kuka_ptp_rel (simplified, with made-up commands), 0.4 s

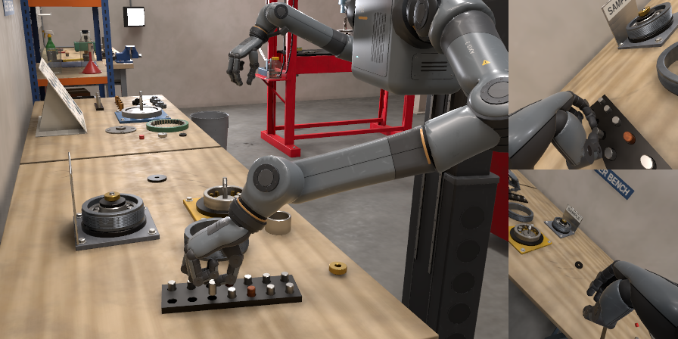R joints -35 48 45 134 79 -79 -15, 357 -467 267, 0 -1 -100, 95 33 0, 17, tips 17 30 124, 25 63 125, 6 63 125, -13 40 67. L joints 2 66 -33 104 33 -37 40, 527 375 38, 0 -1 -100, -100 7 0, 1, tips 17 -32 108, 25 -56 109, 6 -44 68, -13 -41 60. Torso joints 786. Camera 574 1158 492, -15 -94 -30, -99 15 0

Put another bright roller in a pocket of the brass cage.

R: PTP_REL {A1 0.10, A2 0.15, A3 -0.02, A4 -0.04, A5 0.02, A6 -0.05, A7 0.13}
L: PTP_REL {A1 -0.87, A2 -0.41, A3 2.11, A4 12.26, A5 -6.21, A6 -11.92, A7 8.99}
L: GRIP(0.0)
L: SET_thumb({thumb_x -0.7, thumb_y -1.2, thumb_z 0.1})
L: SET_index({index_x 0.0, index_y 1.4, index_z -0.8})
